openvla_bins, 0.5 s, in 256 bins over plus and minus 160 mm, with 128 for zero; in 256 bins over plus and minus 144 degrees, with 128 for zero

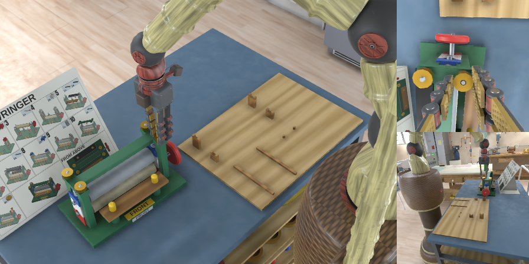R -105 1 1483, 4 70 71, 74 46 -49, 27. Base. Camera 2110, -4 -70 -71

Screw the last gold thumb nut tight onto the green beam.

127 128 128 130 167 168 36 128 128 128
